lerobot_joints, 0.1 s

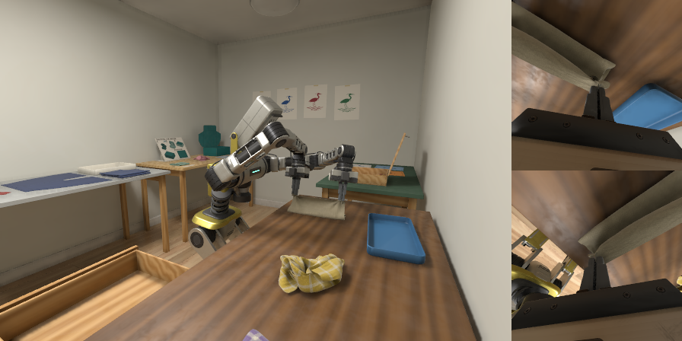R joints 129 -9 -104 93 -50 87 21, 289 67 892, -1 -26 -96, 94 -33 8, 2. L joints 93 25 -75 78 99 -95 -17, 505 65 892, -1 -26 -97, 95 29 -9, 2. Torso joints 238. Base. Camera 669 -1086 1203, -45 88 -17, 89 46 0
{"right_j1.pos": 129.1, "right_j2.pos": -9.2, "right_j3.pos": -103.7, "right_j4.pos": 93.1, "right_j5.pos": -49.8, "right_j6.pos": 87.0, "right_j7.pos": 20.6, "right_grip.pos": 2, "left_j1.pos": 93.1, "left_j2.pos": 24.9, "left_j3.pos": -74.9, "left_j4.pos": 78.5, "left_j5.pos": 98.6, "left_j6.pos": -94.6, "left_j7.pos": -16.8, "left_grip.pos": 2, "t1.pos": 238.0, "forward.pos": 0.0, "left.pos": 0.0, "turn_left.pos": 0.0}

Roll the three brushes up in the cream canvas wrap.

{"right_j1.pos": 130.0, "right_j2.pos": -10.0, "right_j3.pos": -105.0, "right_j4.pos": 92.6, "right_j5.pos": -48.2, "right_j6.pos": 85.3, "right_j7.pos": 26.8, "right_grip.pos": 3, "left_j1.pos": 92.8, "left_j2.pos": 25.6, "left_j3.pos": -75.2, "left_j4.pos": 78.7, "left_j5.pos": 98.2, "left_j6.pos": -94.3, "left_j7.pos": -10.0, "left_grip.pos": 3, "t1.pos": 238.4, "forward.pos": 0.0, "left.pos": 0.0, "turn_left.pos": 0.0}
